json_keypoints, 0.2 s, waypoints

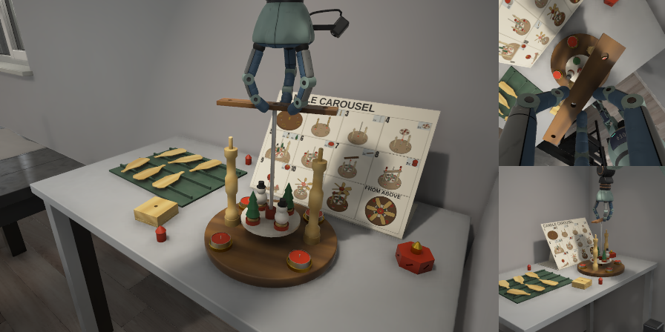R 510 -165 286, 3 0 -100, -98 -21 -3, 40, tips 0 -29 147, 23 14 146, -25 14 146. Base. Camera 46 -404 399, 77 50 -40, 55 -84 1
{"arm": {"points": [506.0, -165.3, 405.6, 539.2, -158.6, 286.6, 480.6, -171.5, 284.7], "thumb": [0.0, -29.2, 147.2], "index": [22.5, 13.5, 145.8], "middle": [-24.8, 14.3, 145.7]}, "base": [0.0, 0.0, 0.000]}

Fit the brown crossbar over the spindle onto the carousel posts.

{"arm": {"points": [505.5, -164.6, 401.0, 531.3, -159.5, 281.8, 487.1, -169.3, 280.4], "thumb": [0.0, -21.3, 144.5], "index": [20.2, 7.5, 144.7], "middle": [-23.3, 9.9, 144.8]}, "base": [0.5, -0.3, 0.000]}
